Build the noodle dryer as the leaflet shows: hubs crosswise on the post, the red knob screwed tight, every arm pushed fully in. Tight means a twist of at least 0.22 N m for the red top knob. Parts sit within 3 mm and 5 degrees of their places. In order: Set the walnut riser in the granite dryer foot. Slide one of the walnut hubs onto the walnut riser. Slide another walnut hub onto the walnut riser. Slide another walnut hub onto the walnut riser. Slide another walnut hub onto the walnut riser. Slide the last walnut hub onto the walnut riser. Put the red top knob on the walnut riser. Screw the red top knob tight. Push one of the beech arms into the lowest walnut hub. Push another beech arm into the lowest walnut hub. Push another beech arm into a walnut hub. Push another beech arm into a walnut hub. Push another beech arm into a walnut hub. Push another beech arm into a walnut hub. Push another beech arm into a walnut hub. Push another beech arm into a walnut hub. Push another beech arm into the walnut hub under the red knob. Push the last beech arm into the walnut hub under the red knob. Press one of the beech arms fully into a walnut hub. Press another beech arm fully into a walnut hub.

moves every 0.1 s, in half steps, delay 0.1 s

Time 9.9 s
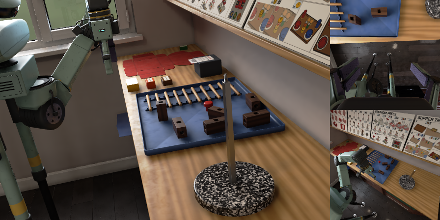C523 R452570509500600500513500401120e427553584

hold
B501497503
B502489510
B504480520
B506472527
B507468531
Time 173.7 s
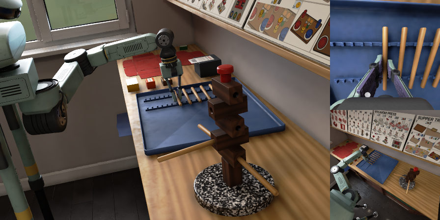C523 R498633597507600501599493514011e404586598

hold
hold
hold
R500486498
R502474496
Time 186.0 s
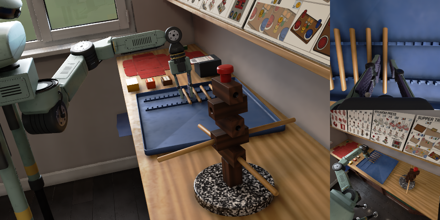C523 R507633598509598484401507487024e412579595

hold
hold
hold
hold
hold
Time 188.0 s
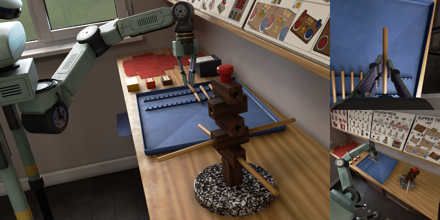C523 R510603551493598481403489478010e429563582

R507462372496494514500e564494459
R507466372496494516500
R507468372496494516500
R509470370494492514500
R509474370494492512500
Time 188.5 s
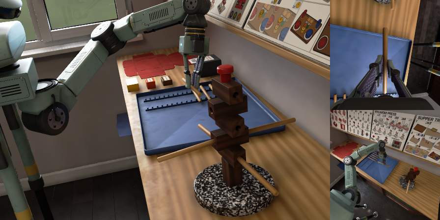C523 R513594516480595477407474473010e446559568

R509478368496494512500
R509484370496494512500
R511488372494492510500
R513492384496494508500
R513494404496496506500
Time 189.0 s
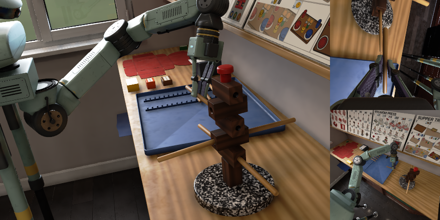C523 R516589481471592472412463469010e461557547

R511498434
R506502464
R504500486
R502500496500500500500
hold
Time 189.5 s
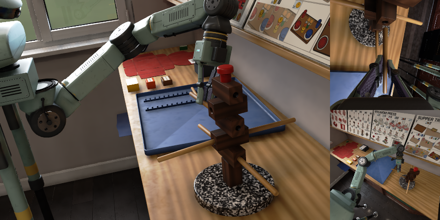C523 R517589471471591471413462468010e465558540

hold
hold
R502500498
R502500494
R502500490
R504500488
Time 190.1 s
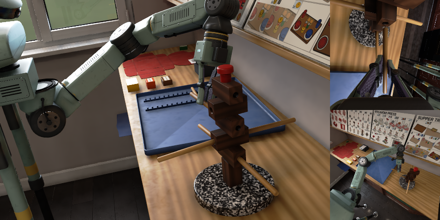C523 R518589470470591471413462469010e465558538

R504500490
R504500490
R504500490
R504500488498498500500
R504500490
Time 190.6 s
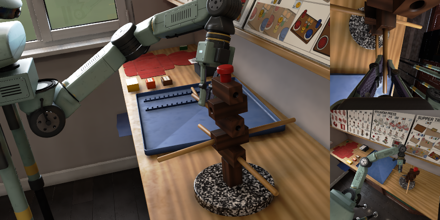C523 R519589467470591471413462469010e467559536

R504500490
R504500490
R504502488
R504502488
R504500490498500498500
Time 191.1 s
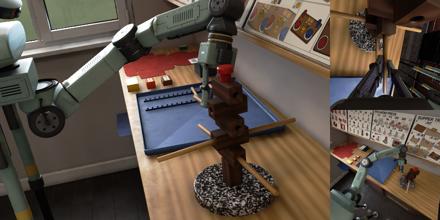C523 R520589464471591470413461468010e468559533

R504500490
R504500490
R504500488
R502502492498500500500
R502502496496500500500
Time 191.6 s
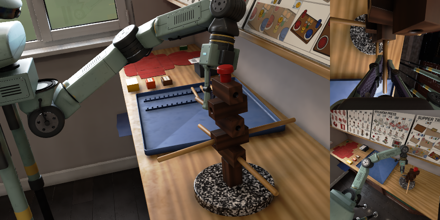C523 R521589461471591469413462469010e469560532

R500502498496500498500
hold
hold
R500500500
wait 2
R500500500500500500513
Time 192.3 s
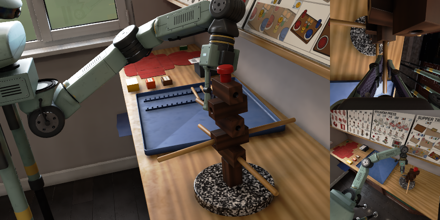C523 R521590461472590468413462470010e468560533

hold
hold
hold
hold
hold
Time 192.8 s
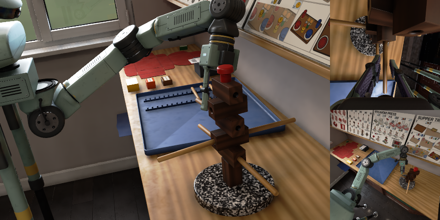C523 R521590461472590468413462469024e468560533

hold
hold
R504486504
R508474512
R504472524
R500476542500500498500
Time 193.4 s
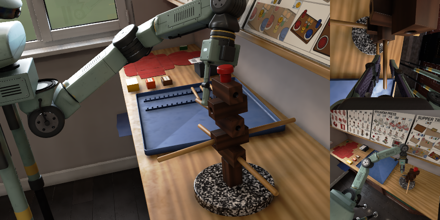C523 R522586464472590468413462470024e468559532

R495482574504502494500
R491488602508504490500
R487498620508504488500
R487508630510506488500e451494586
R487518634512508488500e449502582
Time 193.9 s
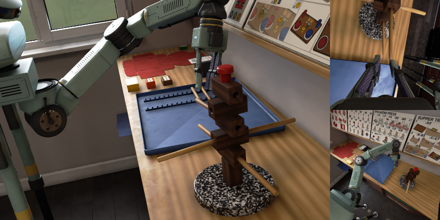C523 R519584492480595474409473470024e457555551

R487524630512508488500e457520580
R489528630510508488500e457526578
R491532630510508488500e449520574
R489536630512508488500e443516568
R489540628512506488500
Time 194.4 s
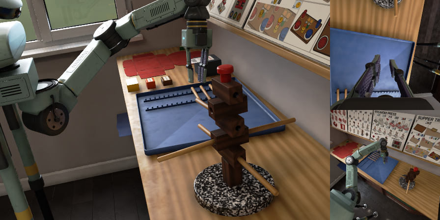C523 R515592527490598485404487475024e443560571

R489542626510506488500
R489546628510506486500
R491548624508508486500
R491550624508508486500
R495554622510506486500
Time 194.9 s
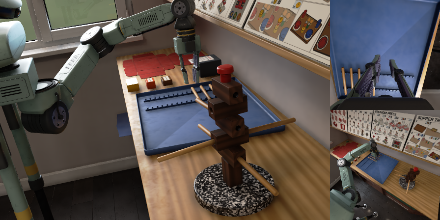C523 R512604561502600493402501481024e426567586

R499556622510504488500
R505556618508506494500
R511560616506506498500
R519562598506504502500
R523556576506502502500
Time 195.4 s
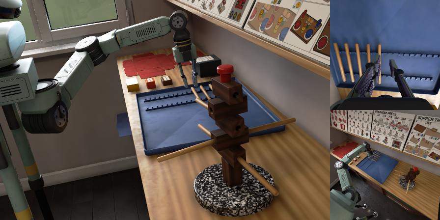C523 R514620592506600499401506486024e421576592

R522540546
R514524522502500500500
R508510506
R506504500
hold
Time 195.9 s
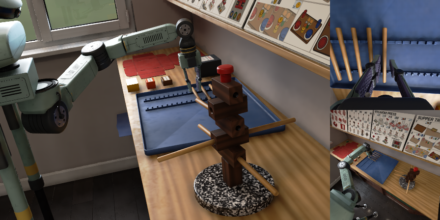C523 R517627599506600501401506487024e425580591

hold
hold
R500514500
R500528500
R502532502
R502526500
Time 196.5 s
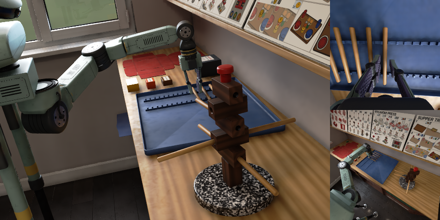C523 R517631599506600501401506487024e424582592

R500516498
R500506500
hold
R500500500500500500476
hold
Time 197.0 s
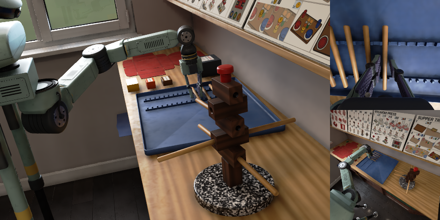C523 R517633599506600501401506487024e424583592

R500498500
hold
hold
hold
hold
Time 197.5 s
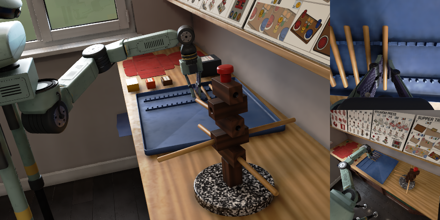C523 R517633599506600501401506487011e424583592

hold
hold
hold
R500488500
R498474496500502500500
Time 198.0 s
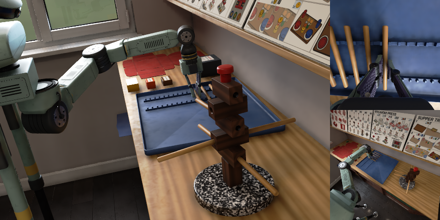C523 R517633599506600501401506487010e424582592

R492466482500506502500
R486464464498510502500
R477462438496522504500
R469456412496536508500
R463458394496546510500
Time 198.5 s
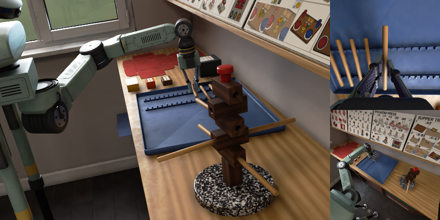C523 R514623589504600499400504499010e422577591

R461460384496552510500
R461464382496556512500
R461468378496558512500
R463470378498556512500
R465472378500556512500
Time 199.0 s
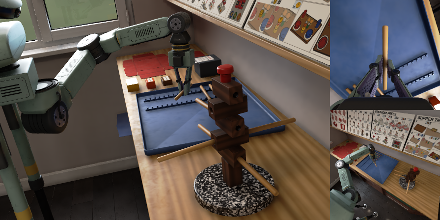C523 R503613557493600498412495548010e425571588

R467472376502558510500
R467472374504560508500
R469472374504560508500
R473474376504558506500
R475474374506560504500
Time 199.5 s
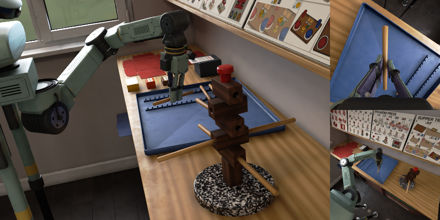C523 R495606523487599507451487586010e440564577

R479474378506556502500e567480429
R481474374506556500500e569482419
R485474372508558498500
R491476372508558496500
R497476372506556494500
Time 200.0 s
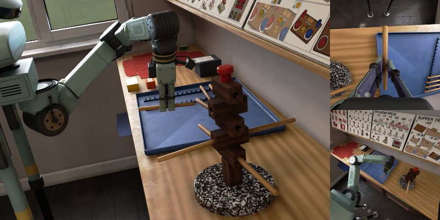C523 R490598489494598521502479598010e458558553

R505480374506554492500
R511480374506552490500
R519482372508550488500
R527484376508548486500
R537486376508548486500
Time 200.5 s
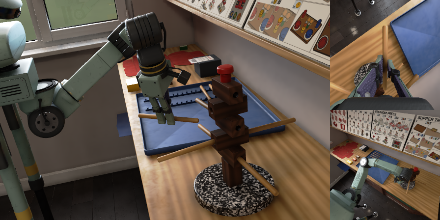C523 R493593454513595527546470583010e467553521

R545488378508546484500
R555490380508544482500
R565492387508542480500
R577494389510540478500
R585498401512538474500
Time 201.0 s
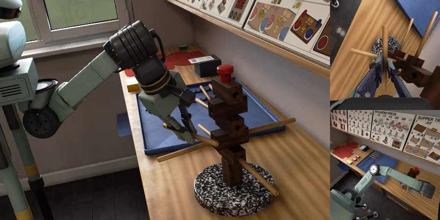C523 R507590422537589526571455555010e466556489

R597500413514534472500
R607500425516532470500
R600502451514526472500
R586502479510518476500
R560502501504510484500
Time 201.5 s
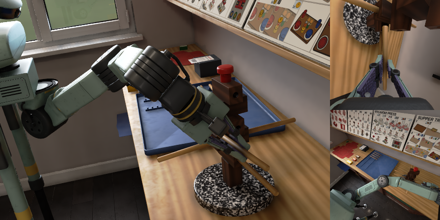C523 R532590402562575525570433527010e462563470

R534502512502506492500
R520502514
hold
hold
hold
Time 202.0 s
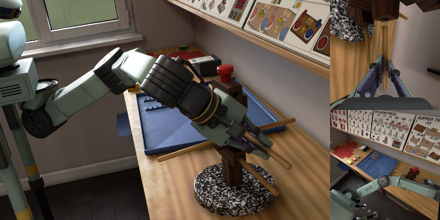C523 R538590404567571523567429523010e463563472

hold
R500500504
R498500508
R498500510
R496500512
R496500512
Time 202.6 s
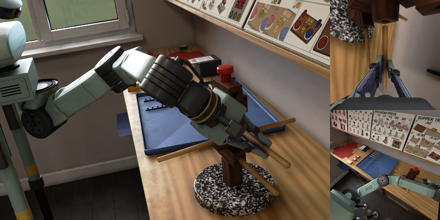C523 R538590406567571523567429523010e464562475

R496500512
R498500512e508504514
R498500510e510506514
R496502510502500500500e508504512
R496502512e506500512
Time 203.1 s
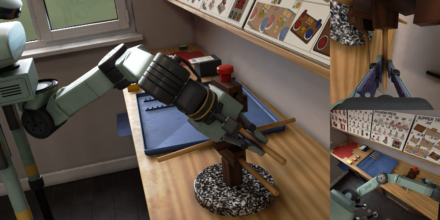C523 R537590409567571523567429523010e466562479

R498502512e506500512
R496500510e506500512
R496500512e506500514
R496500512
R498500510
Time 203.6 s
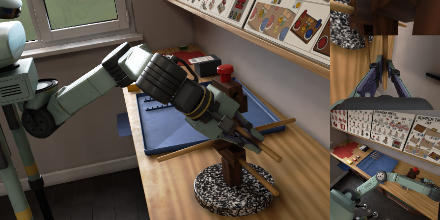C523 R536590412567570524567429522010e467562482

R498500510502500502500
R496500510
R498502508502500500500
R500502504504500500500
hold
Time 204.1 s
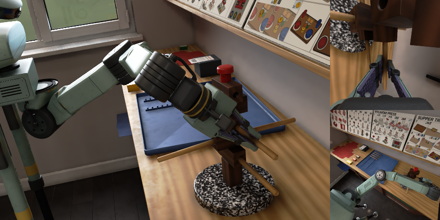C523 R535590414566571525567429521010e468561484

hold
R500500502
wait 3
R500500500
hold
R500500500502500500514
hold
R500500502
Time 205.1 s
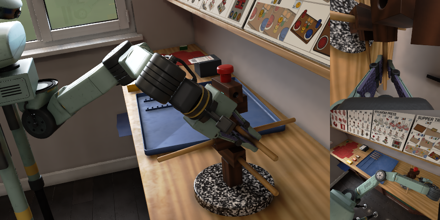C523 R535591414566570526567429520012e468561483

hold
hold
hold
hold
hold
R490490496
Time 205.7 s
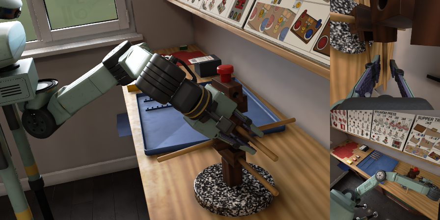C523 R535591414566570526567429520024e468561483

R478480492
R466476494498500502500
R456480502498502504500
R436486521498504508500
R414490539498506514500
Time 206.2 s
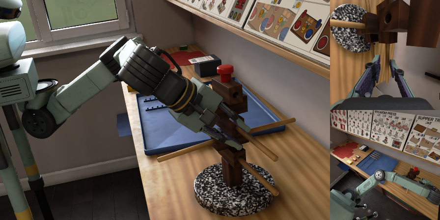C523 R524586415564573524570431520024e466557487

R407498565496508518500e517494588
R413504587496508522500e527512604
R433510605498506524500e519514614
R447510618498506524500e509512620
R463514626498504524500e495508630
